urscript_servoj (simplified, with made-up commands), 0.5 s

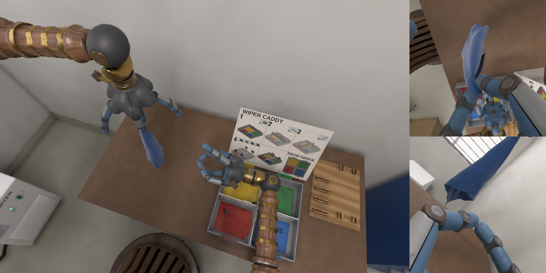R joints 83 29 -90 88 123 -84 -3, 563 -143 291, 0 100 7, 100 0 0, 0, tips 0 -12 172, 141 0 162, 0 7 170, -139 0 163. L joints 33 91 -81 119 95 -98 -59, 550 42 507, 0 1 -100, 83 56 0, 0, tips 0 9 179, 115 0 177, -1 -7 178, -116 0 177. Torso joints 590. Base. Camera 257 -259 1090, 45 15 -88, 31 -95 0
right: servoj([1.4431, 0.5016, -1.5717, 1.5327, 2.1428, -1.4684, -0.0456])
right: rq_move(255)
right: set_thumb([0.000, -0.012, 0.172])
right: set_index([0.141, 0.000, 0.162])
right: set_middle([0.000, 0.007, 0.170])
right: set_ring([-0.139, 0.000, 0.163])
left: servoj([0.5691, 1.5897, -1.4079, 2.0732, 1.6623, -1.7098, -1.0378])
left: rq_move(255)
left: set_thumb([0.000, 0.009, 0.179])
left: set_index([0.115, 0.000, 0.177])
left: set_middle([-0.001, -0.007, 0.178])
left: set_ring([-0.116, 0.000, 0.177])
set_torso([0.590])
set_base([0.000, 0.000, 0.0000])

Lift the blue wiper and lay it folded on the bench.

right: servoj([1.3463, 0.4347, -1.5529, 1.4622, 2.1824, -1.4291, -0.1178])
right: rq_move(219)
right: set_thumb([0.000, -0.023, 0.178])
right: set_index([0.146, 0.000, 0.158])
right: set_middle([0.000, 0.024, 0.179])
right: set_ring([-0.146, 0.000, 0.158])
left: servoj([0.5676, 1.5895, -1.3794, 2.0835, 1.6768, -1.7340, -1.3392])
left: set_thumb([0.000, -0.022, 0.156])
left: set_middle([0.000, 0.033, 0.144])
set_base([0.000, 0.000, -0.0001])
